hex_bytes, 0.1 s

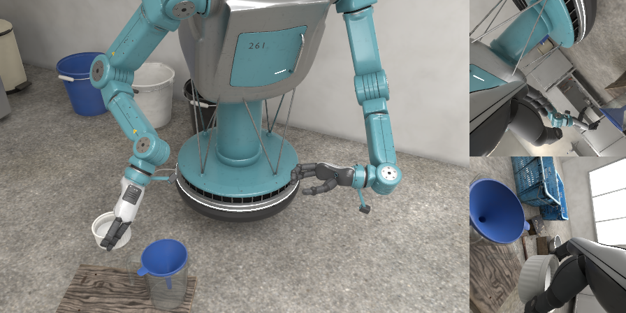R -283 775 755, -53 85 2, -4 0 -100, 82, tips 15 -4 124, 21 95 127, 4 92 125. L 186 715 866, -85 3 -52, 52 4 -85, 34, tips 15 -22 125, 21 -71 125, 5 -72 125. Camera 1201, 1 59 81, 100 -2 0

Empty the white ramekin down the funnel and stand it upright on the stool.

8E28267788168287F94DF800800800800800800800800800800800800800800800A42800800800800800800800800800
